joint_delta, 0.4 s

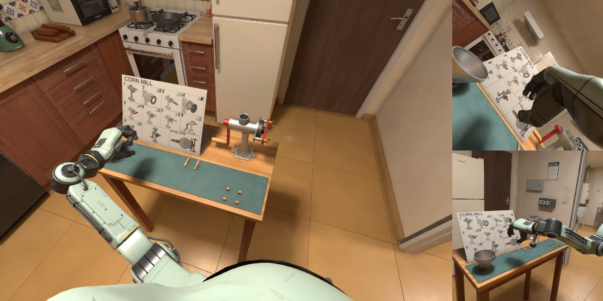R joints -84 32 84 -66 -79 39, 364 634 157, 65 -4 -76, 69 46 56, 38, tips 20 28 148, 31 85 150, 8 85 150, -13 48 80. Torso joints 585. Base. Head 31 49. Camera 97 41 739, 56 34 -75, 52 -85 0

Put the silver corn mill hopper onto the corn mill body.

R461512441525598645501t500500500i500500500m500500500r500500500 B500500500 E499500
